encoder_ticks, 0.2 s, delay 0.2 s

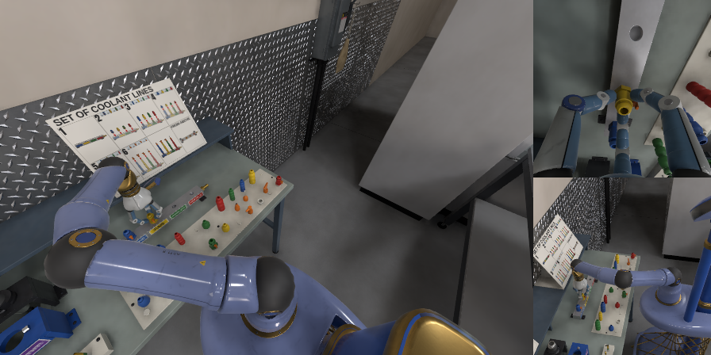R joints -43 67 -69 81 63 76 169, 597 68 66, -2 2 -100, -94 33 3, 24, tips 0 -18 145, 18 12 146, -18 11 146. Torso joints 531. Base. Camera -9 90 729, 43 -52 -74, -77 -64 0
1553,2808,1263,2974,2768,2915,3977,24,0,-18,145,18,12,146,-18,11,146,531,0,0,2048

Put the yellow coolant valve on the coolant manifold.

1550,2767,1280,2978,2721,2901,3749,31,0,-22,145,20,12,146,-20,12,146,531,0,0,2048
